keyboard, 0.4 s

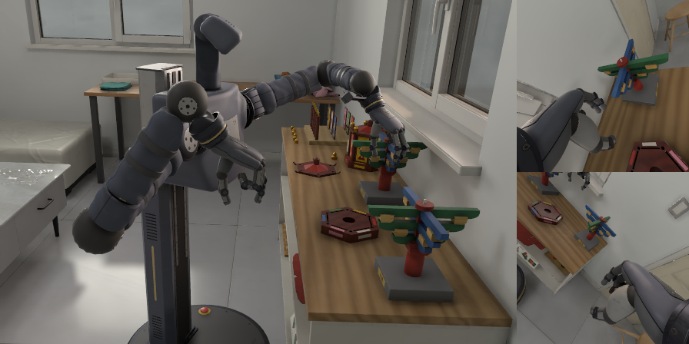R -19 362 826, 0 100 -1, 98 0 21, 29, tips 15 16 125, 15 77 126, 7 43 74, -10 40 66, -22 39 59. L 380 406 1257, 4 100 -1, -70 3 72, 54, tips 15 -13 124, 23 -82 126, 6 -82 125, -10 -41 66, -21 -39 60. Base. Camera 694, 1 35 94, 100 -3 0

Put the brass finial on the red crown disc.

L> a21 f12 w93 q9 x4 thumb 0 -2 1 index -1 4 0 middle 0 4 0 ring 0 1 0 little 0 0 -1
